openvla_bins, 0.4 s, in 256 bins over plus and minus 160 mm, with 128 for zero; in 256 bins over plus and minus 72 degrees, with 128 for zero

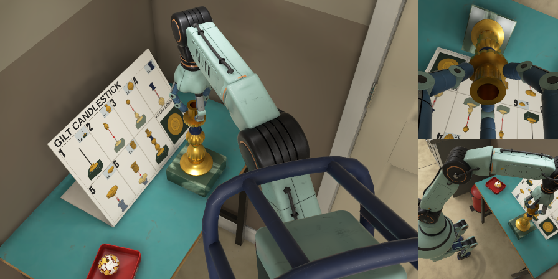R -37 -78 1209, 0 65 76, -66 57 -49, 39, tips 0 -28 146, 24 14 146, -24 13 147. Base. Camera 1144, 0 -65 -76

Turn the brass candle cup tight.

128 128 128 128 79 71 52 128 132 128 126 127 128 133 126 127 128 128 128
